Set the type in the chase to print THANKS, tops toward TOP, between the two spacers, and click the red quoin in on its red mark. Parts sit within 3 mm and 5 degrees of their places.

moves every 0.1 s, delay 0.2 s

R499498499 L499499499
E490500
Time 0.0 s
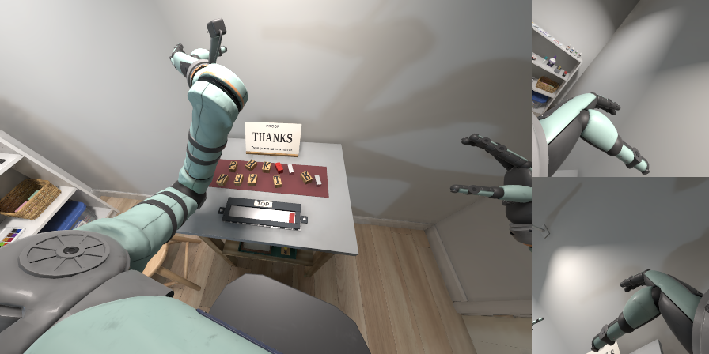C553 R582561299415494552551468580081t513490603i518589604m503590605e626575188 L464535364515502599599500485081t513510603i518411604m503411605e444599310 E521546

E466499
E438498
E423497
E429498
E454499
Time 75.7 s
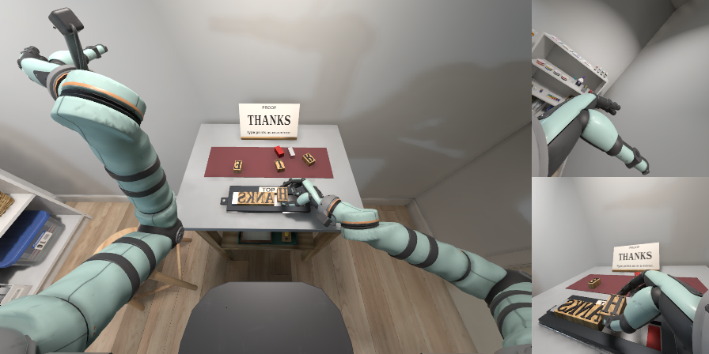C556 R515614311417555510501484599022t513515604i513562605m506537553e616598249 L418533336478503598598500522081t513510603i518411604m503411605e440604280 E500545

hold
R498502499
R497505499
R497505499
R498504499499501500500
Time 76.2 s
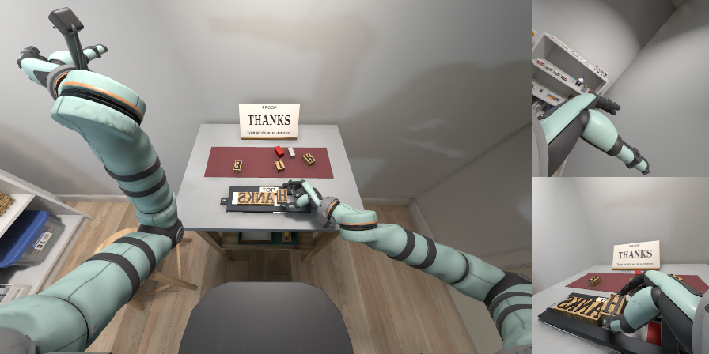C556 R514615311417555510501484599022t513515604i513562605m506537553e615599248 L418533335478503598598500522081t513510603i518411604m503411605e441604280 E500545

R499503498
R499501496498500499500
R499500498495500499500
R499501500492500498500
R498502501491500496500
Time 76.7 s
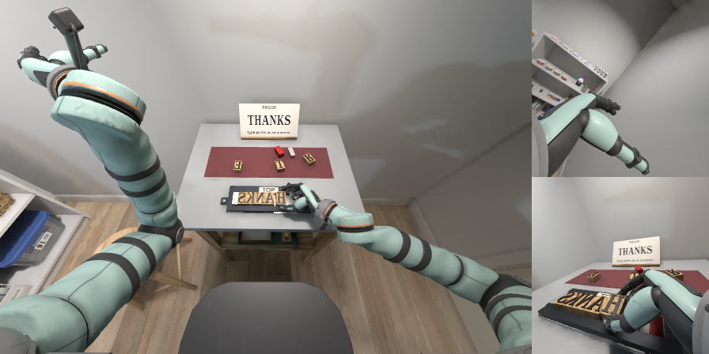C556 R513618310418557507502490600022t513516604i513563605m506537553e614599249 L418533335478503598598500522081t513510603i518411604m503411605e441604280 E500545

R496502501492500494500e499488523
R495500501495500495500e497492519
R496499500498500497500
hold
R498498499
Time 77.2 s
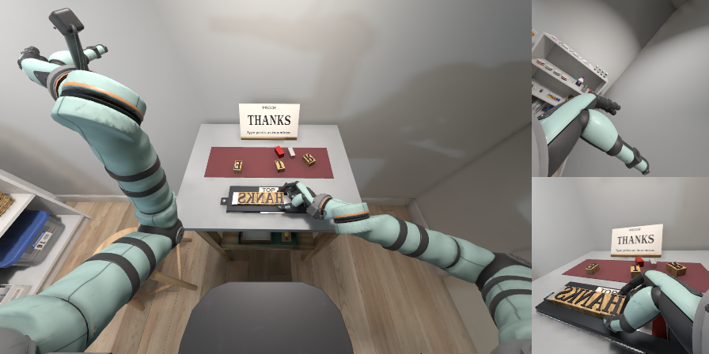C556 R512619311422563501502500600022t513516604i513563605m506537553e614596257 L418534335478503598598500522081t513510603i518411604m503411605e441604280 E500545

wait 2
Rt502513498i501486497
Rt501504499i500495499
Rt500499500i500501500
Rt500499500i501501500
Rt500499500i500502500
Rt500498500i500502500
Rt500494500i500506500m500500501
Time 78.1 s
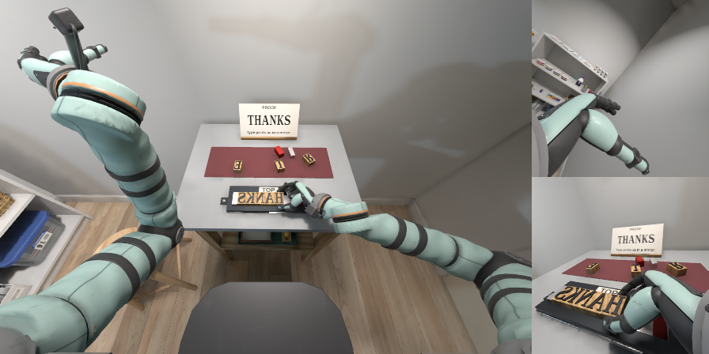C556 R512619311422563501502500600025t512514604i513565605m506537553e613596257 L418533335478503598598500522081t513510603i518411604m503411605e440604280 E500545

Rm500499505
Rm500500505
Rm500500505
R500497500m500500505
R500489500
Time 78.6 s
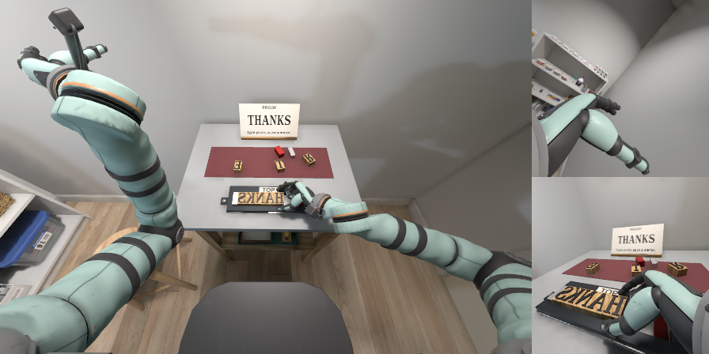C556 R512619311422563501502500600033t512508604i513571605m506537558e613596257 L418533335478503598598500522081t513510603i518411604m503411605e441604280 E500545

R500480502
R500476515500497499500
R501477531500493498500
R502485544500489498500
R503494551500487498500
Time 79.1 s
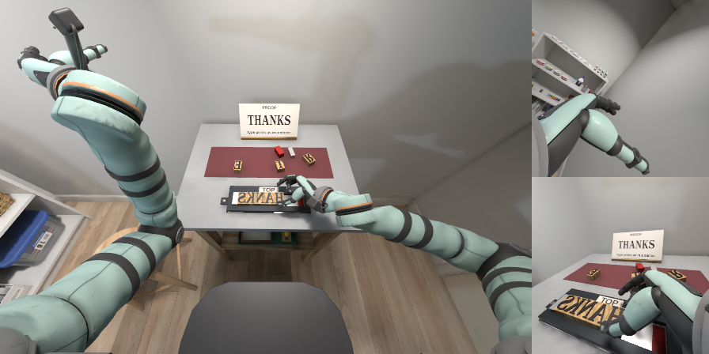C556 R512611316423564499498500600033t512508604i513571605m506536562e614587267 L418533336478503598598500522081t513510603i518411604m503411605e441604280 E500545

R503500551500487498500
R503505545501488498500
R503510531e485473525
R502513515e489493512
R501509504e494502504
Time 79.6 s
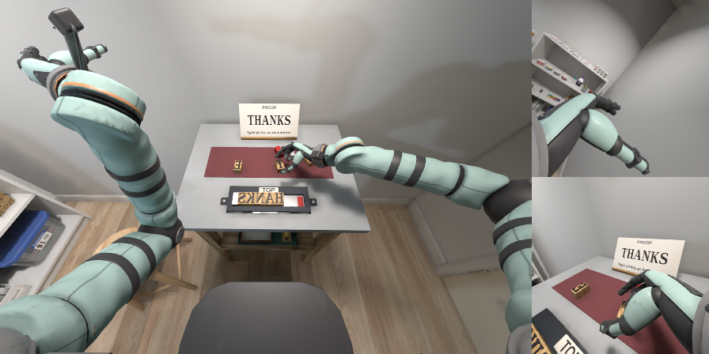C556 R513612342427566482476500597033t512508604i513571605m506536562e609565285 L418533335478503598598500522081t513510603i518411604m503411605e441604280 E500545

Re497502501
R500499498500499500500
hold
hold
R496505498
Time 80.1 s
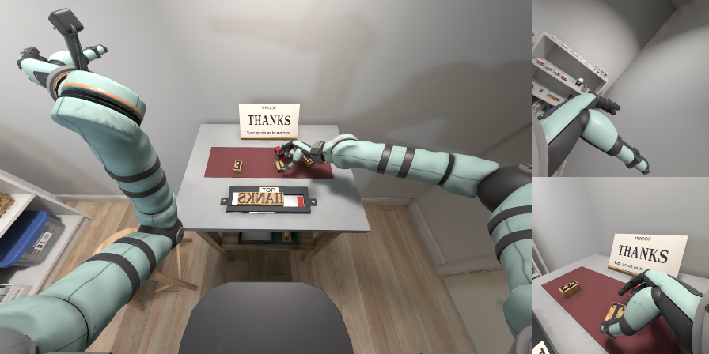C556 R514615344427566481475500597033t512508604i513571605m506536562e607565286 L418534335478503598598500522081t513510603i518411604m503411605e441604280 E500545

R494510498500499499500
R496511498
R498509498
R500505498
hold
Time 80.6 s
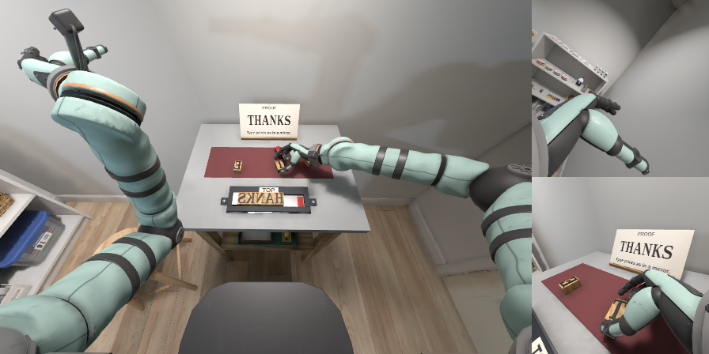C556 R512619344428567480474500597033t512508604i513571605m506536562e605568287 L418534335478503598598500522081t513510603i518411604m503411605e441604280 E500545

R499498498
hold
hold
hold
hold
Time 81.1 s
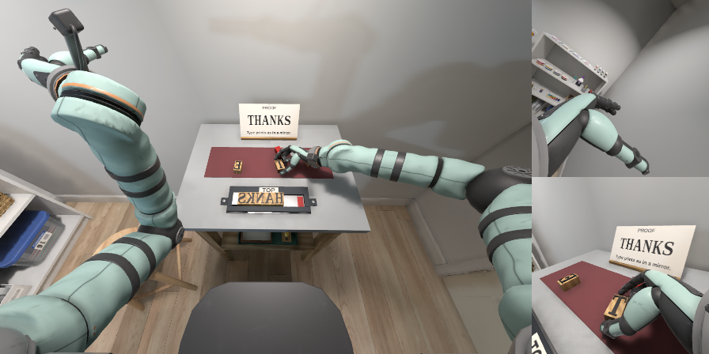C556 R512620344428567480474500597033t512508604i513571605m506536562e605568287 L418534335478503598598500522081t513510603i518411604m503411605e441604280 E500545

hold
R499498498
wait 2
Rt500506500i500494500
Rt500512500i500488500
R499498498t500512500i500488500
Rt500505500i500496500
Rt501509498i501491498m500500498
R499499498t502516496i502484496m500500497
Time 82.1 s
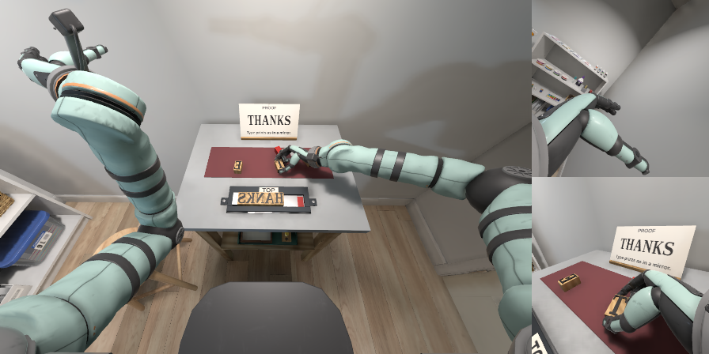C556 R512620344428567481474500597023t512515605i513564606m506536562e605568287 L418534335478503598598500522081t513510603i518411604m503411605e441604280 E500545

R499498498t502516496
R499497498t501519496i502482496m500500497
R499493498
R499486498m500500497
R501480494501500500500
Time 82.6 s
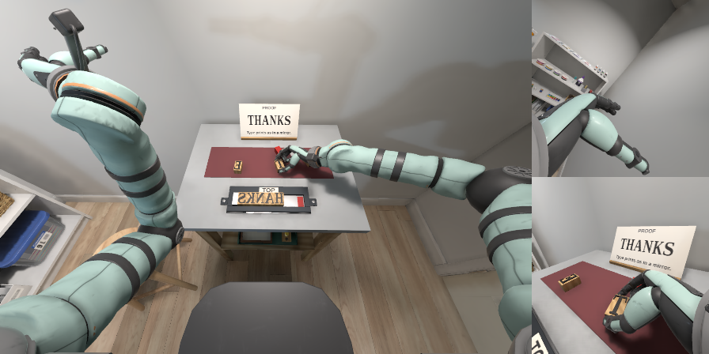C556 R512619344428567480474500597021t512516604i513563605m506537558e606568287 L418534335478503598598500522081t513510603i518411604m503411605e441604280 E500545

R502474486501501501500
R504477474502504502500m500500498
R506486461504508504500
R508493454506511505500
R509497452507512506500m500501498
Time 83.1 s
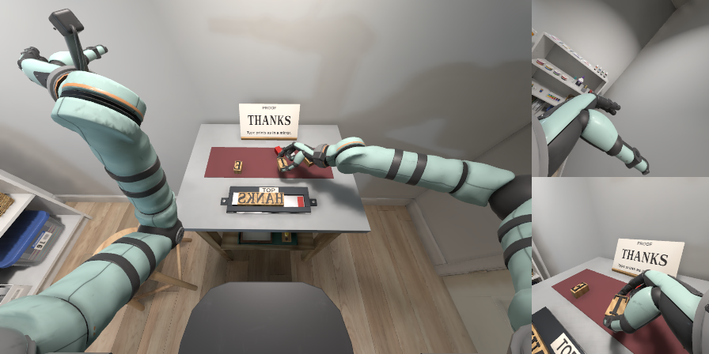C556 R514609333425565488481496598021t512516604i513563605m506537555e614571277 L418534335479503598598500522081t513510603i518411604m503411605e441604280 E500545

R509501455507511505500
R507505460506509504500
R504509470504506503500
R502512483
R501511492
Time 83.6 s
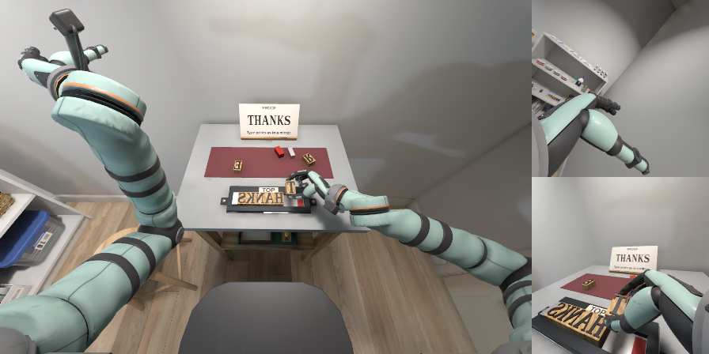C556 R519611312420560509500484599022t512516604i513563605m506538553e619593250 L418534336479503598598500521081t513510603i518411604m503411605e440604280 E500545

hold
hold
hold
R498502499
R496506500499500500500
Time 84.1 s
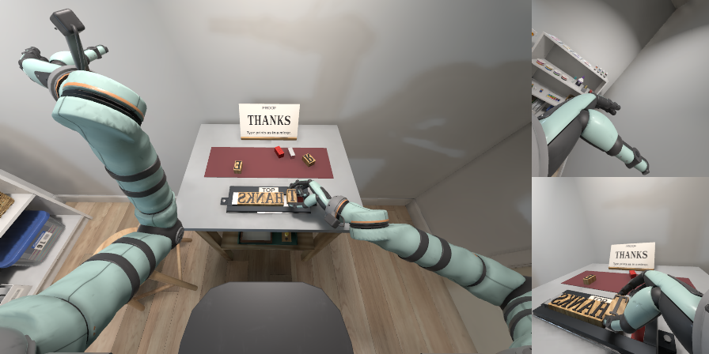C556 R519614311420559510500484599022t512516604i513563605m506538553e619595247 L418534336478503598598500522081t513510603i518411604m503411605e440604280 E500545

R497506500
R499504499
R499502497499500499500
R499500496498500499500
R499500498495500499500
